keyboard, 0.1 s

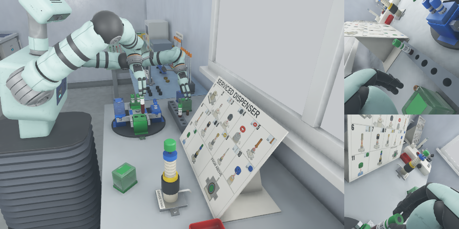R -124 360 910, 0 100 0, 26 -1 -97, 11, tips 13 27 104, 18 51 105, 4 51 104. L 61 458 1126, 16 99 4, -25 0 97, 75, tips 12 4 104, 18 -83 106, 3 -82 106. Base. Camera 544, 0 45 89, 100 1 0

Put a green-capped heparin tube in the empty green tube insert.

R> x11
